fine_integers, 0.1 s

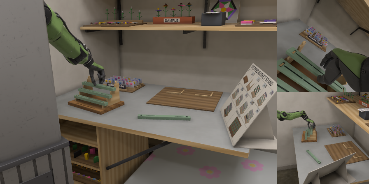R 486 -665 133, -9 -3 -100, 19 -98 1, 32, tips 15 24 124, 23 70 125, 6 71 125, -10 40 66. Base. Camera -862 192 559, 72 -63 -30, -67 -75 -3
48586,-66544,13342,31025,2912,-1478,3192,1506,2362,12428,2330,7049,12503,649,7058,12541,-988,3988,6620,0,0,0

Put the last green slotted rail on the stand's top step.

48563,-66473,14916,31027,2920,-1472,3211,1525,2382,12436,2327,7058,12501,646,7066,12538,-988,4014,6551,-1,-2,-2
